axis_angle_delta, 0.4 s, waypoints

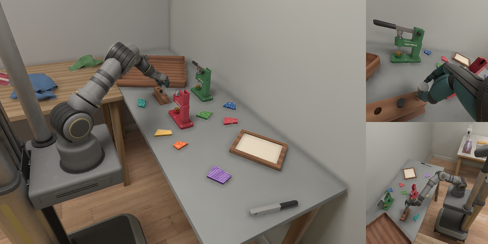R 512 366 901, 30 30 -90, 71 -70 0, 11, tips 13 22 104, 13 55 105, 5 37 57. Base. Camera 106 -688 1473, 36 73 -58, 90 -43 3

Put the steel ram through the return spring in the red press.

position: 0.1 -1.4 6.4; rotation: 0.35 -0.85 -0.39 0.3; gripper: 0.0; thumb: 0.1 1.2 -0.3; index: 0.2 -1.1 -0.3; middle: 0.0 0.0 -0.2
base: 0.0 -0.1 0.0
